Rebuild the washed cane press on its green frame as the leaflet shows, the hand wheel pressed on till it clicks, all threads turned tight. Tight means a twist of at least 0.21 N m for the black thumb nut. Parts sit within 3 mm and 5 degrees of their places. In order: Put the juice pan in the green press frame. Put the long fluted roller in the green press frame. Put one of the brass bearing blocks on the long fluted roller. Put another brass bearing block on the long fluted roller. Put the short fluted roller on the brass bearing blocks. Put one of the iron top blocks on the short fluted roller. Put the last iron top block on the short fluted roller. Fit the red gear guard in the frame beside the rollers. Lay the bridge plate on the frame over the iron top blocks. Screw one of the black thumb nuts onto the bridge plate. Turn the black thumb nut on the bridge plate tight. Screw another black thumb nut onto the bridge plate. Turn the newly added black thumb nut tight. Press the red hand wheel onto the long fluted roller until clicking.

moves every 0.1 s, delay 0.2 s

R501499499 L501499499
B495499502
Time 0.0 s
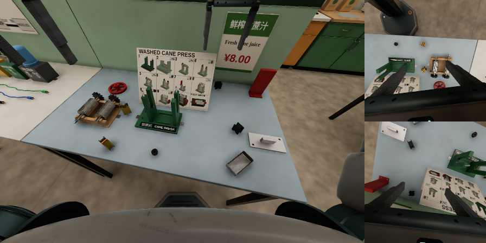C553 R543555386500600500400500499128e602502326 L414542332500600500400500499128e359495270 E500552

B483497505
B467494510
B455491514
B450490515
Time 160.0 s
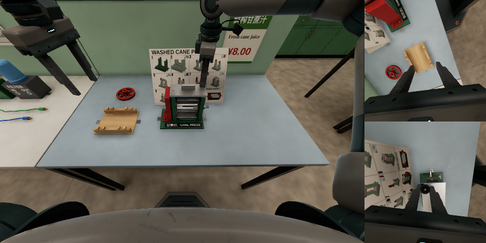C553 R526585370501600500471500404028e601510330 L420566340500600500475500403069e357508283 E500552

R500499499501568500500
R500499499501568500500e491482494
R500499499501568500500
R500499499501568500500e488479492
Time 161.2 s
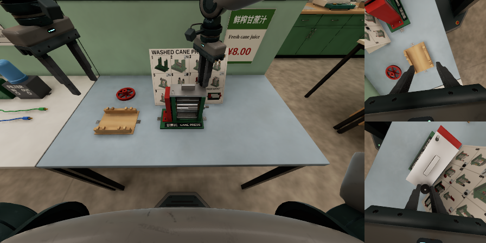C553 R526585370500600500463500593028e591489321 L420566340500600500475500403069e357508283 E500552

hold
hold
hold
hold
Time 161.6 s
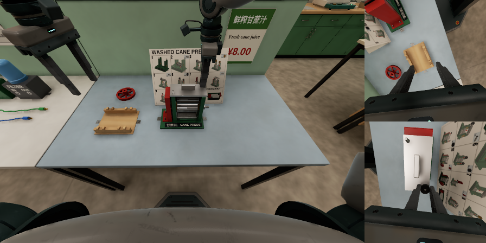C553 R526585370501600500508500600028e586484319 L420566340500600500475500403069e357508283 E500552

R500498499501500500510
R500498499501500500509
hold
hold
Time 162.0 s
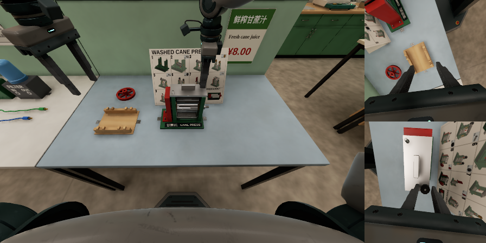C553 R526585370500600500508500600038e586484319 L420566340500600500475500403069e357508283 E500552

R502500499500493500500
R502500499500473500500e515520511
R502500498500452500500
R502499499500438500500
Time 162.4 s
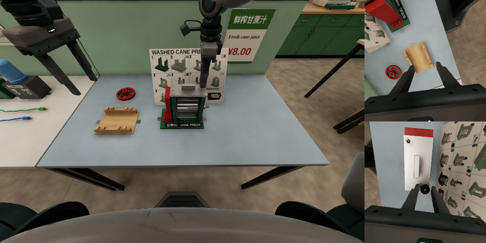C553 R526585370501600501503499600037e586484319 L421566340500600500475500403069e358508283 E500552

R502499499500433500500e516526513
R501499499499432500500
R500499498500432499500e510522511
R501500499500433499500
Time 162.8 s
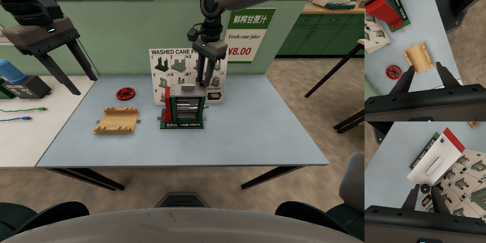C553 R526584370500600501436499577037e594493323 L420566340500600500475500403069e357508283 E500552

R501500499500433500500e508521510
R501500499499432500500
R501499499500432500500e506519508
R501499499500432499500
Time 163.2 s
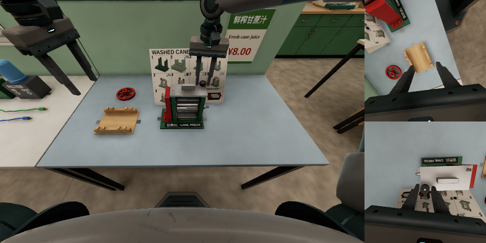C553 R526585370500600501400500506037e598500326 L420566340500600500475500403069e357508283 E500552

R501499499500432499500
R501499498500432500500e504519508
R501499499500432500500
R502500499500433500500e503516506
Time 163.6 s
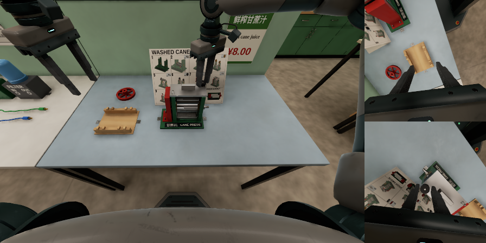C553 R526584370500600500428501431037e600507329 L420566340500600500475500403069e357508283 E500552

R501500499500432500500
R501500499500432500500e501516506
R501499499500432500500
R501499499500432500500
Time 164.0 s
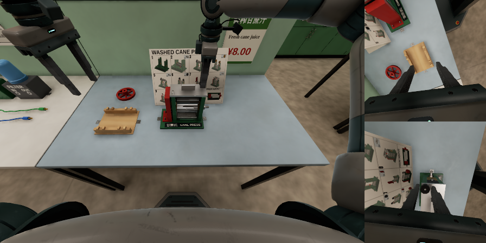C553 R526585370500600500502500400037e602513331 L420567340500600500475500403069e357508283 E500552

R501499498501432500500e500514505
R501499499501432500500
R501499498500433499500e499507503
R501499499500434499500e498506503
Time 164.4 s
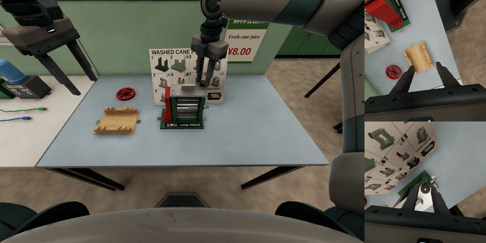C553 R526585370500600500575500433037e603518333 L420566340500600500475500403069e357508283 E500552

R501499499500435500500
R501500499500434500500e500511503
R501500499500433500500
R501500499500432500500e499512504
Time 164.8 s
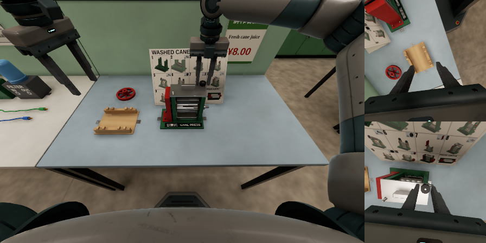C553 R526584370500600500600500507037e603521333 L420566340500600500475500403069e357508283 E500552

R501499499500437500500
R501499499500457500500
hold
hold
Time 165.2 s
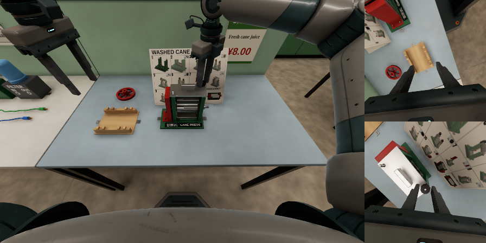C553 R526585370500600500565499576037e603525334 L420566340500600500475500403069e357508283 E500552

R501499499500499500463
hold
hold
hold
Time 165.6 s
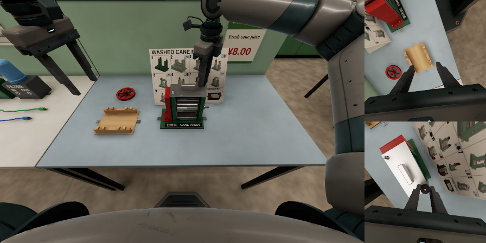C553 R526585370500600501557499582029e603526335 L420566340500600500475500403069e357508283 E500552

R501499498500505500500
R501499498500524500500e499495499
R501499498500545500500
R501499498500559500500e498490498
R501499498500563500500
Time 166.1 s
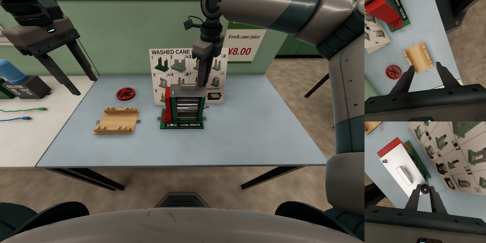C553 R526585370500600501569499572028e603525334 L420566340500600500475500403069e357508283 E500552

R501499498500564501500e499489497
R501499498500565501500
R501499498500565501500e498488497
R500499498501565501500
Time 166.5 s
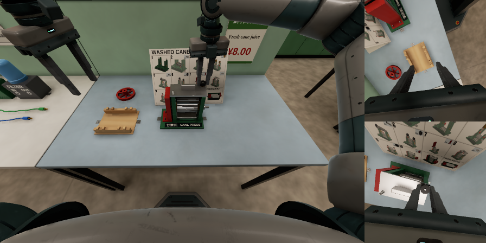C553 R526585370500600500600499506028e603522333 L420566340500600500475500403069e357508283 E500552

R500499498501565501500e497488497
R500499498501565501500
R500499498501565501500e497487496
R500499498501565501500
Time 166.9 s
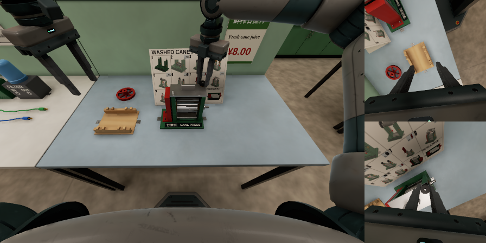C553 R526585370501600500574500433028e602517332 L420566340500600500475500403069e357508283 E500552

R500499498501565501500e496485495
R500499498501564501500
R500499499501564501500e495484495
R500499499501565500500
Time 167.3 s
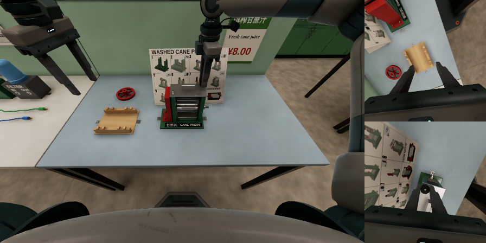C553 R526585370500600500505500400028e602512331 L420566340500600500475500403069e357508283 E500552

R500499499501565500500
R500499499501565500500e493484495
R500499499501565500500
R500499499501566500500e490480493
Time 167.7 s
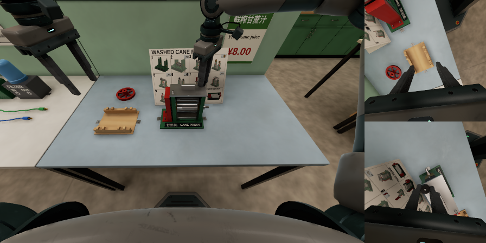C553 R526585370500600500434500425028e600507329 L420566340500600500475500403069e357508283 E500552

R500499499501566500500
R500499499501566500500
R500499499501565500500e488481493
R500498499500565500500
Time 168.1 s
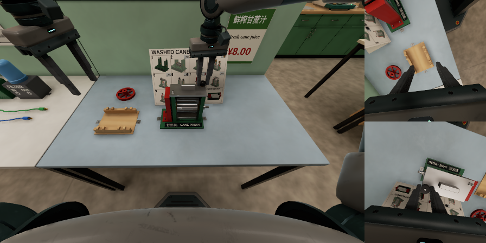C553 R526585370500600500400500494028e598501326 L420566340500600500475500403069e357508283 E500552

R500498499500566500500e485479491
R501498499501567500500
R501498499501567501500e483478490
R501498499501562500500
